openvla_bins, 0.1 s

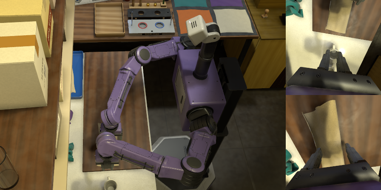R -155 219 1685, -6 58 81, 100 -2 9, 75. L -153 312 1490, -7 58 81, 100 -1 9, 25. Base. Camera 1540, 6 -59 -81

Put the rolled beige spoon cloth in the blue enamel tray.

128 128 128 128 128 128 203 128 128 128 128 128 128 67 128 128 128
